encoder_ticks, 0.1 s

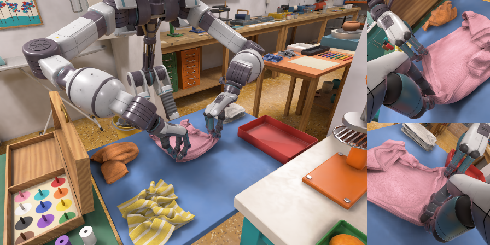R joints 91 57 -86 86 115 -58 -76, 707 -294 39, 5 0 -100, 1 100 0, 0, tips 19 57 150, 33 66 153, 5 67 153. L joints 79 24 -67 90 72 -61 -36, 717 -94 63, 15 0 -99, -3 100 0, 0, tips 22 -55 152, 30 -71 156, 6 -64 153. Torso joints 484. Base. Camera 1302 -621 585, -73 46 -51, 55 83 -5
3079,2694,1070,3024,3357,1393,1186,0,19,57,150,33,66,153,5,67,153,2942,2324,1288,3076,2873,1351,1639,0,22,-55,152,30,-71,156,6,-64,153,484,0,0,2048

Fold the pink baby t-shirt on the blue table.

3089,2729,1080,3084,3335,1425,1200,0,26,82,138,29,47,144,6,58,149,2952,2341,1285,3110,2866,1351,1659,0,26,-84,137,28,-43,143,7,-55,148,484,0,0,2048
